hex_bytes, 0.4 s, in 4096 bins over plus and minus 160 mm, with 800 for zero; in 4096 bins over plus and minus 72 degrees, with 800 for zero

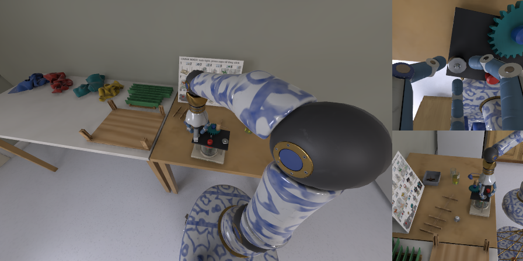R 3 468 366, -1 100 1, 83 1 -56, 38, tips 0 -27 146, 23 13 146, -23 13 146. Base. Camera 624, 0 77 63, 100 0 0

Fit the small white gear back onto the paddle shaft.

8E16E47007FE7F54DEC118007FE80B80A8038117EF81280F800800800
